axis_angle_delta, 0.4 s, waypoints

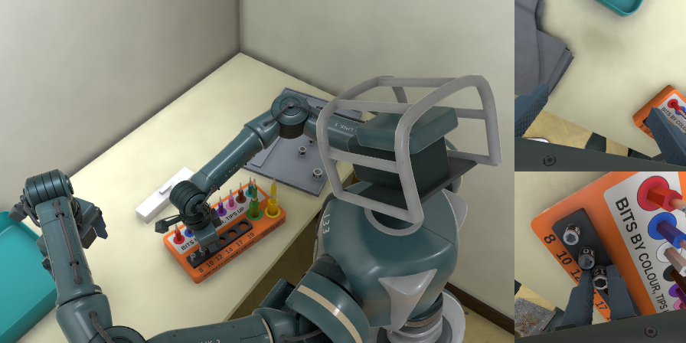R 397 96 64, -8 -16 -98, 89 -46 0, 16. L 490 352 251, 0 0 -100, 26 -97 0, 110. Base. Camera -66 532 1060, 39 -53 -76, -80 -60 1

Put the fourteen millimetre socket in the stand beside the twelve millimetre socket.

right position: 0.0 0.0 -0.2; rotation: 0.91 -0.41 0.01 0.1; gripper: 2.7
left position: 0.0 0.0 0.0
base: 0.0 0.0 0.0
